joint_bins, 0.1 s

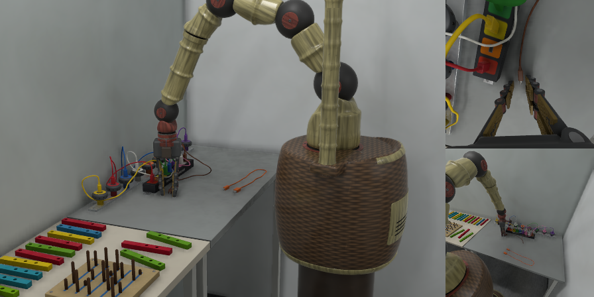R joints -11 35 30 91 0 24 -111, 580 113 21, 0 0 -100, -85 -53 0, 28. Torso joints 292. Base. Camera -613 1675 734, 51 -82 -28, -85 -53 0

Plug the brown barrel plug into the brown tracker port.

133 130 127 125 140 134 111 54 128 128 128 128
